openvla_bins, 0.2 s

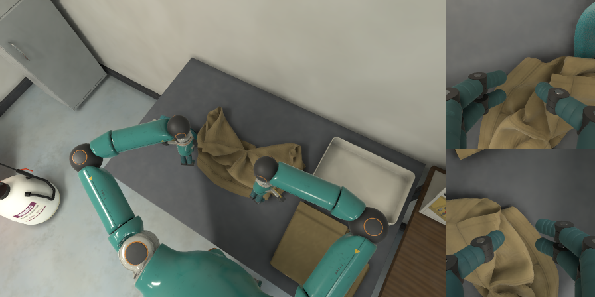R 151 157 1024, 12 42 90, -75 64 -20, 33, tips 0 -26 145, 12 24 146, -12 23 146. L -126 26 1107, 5 40 91, 10 -91 40, 30, tips 0 24 144, 12 -23 146, -12 -23 146. Base. Camera 1170, -10 -39 -92

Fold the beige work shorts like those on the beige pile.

129 131 136 128 118 108 82 128 128 128 128 128 128 128 128 128 130 131 136 130 137 146 81 128 128 128 128 128 128 128 128 128 128 128 128
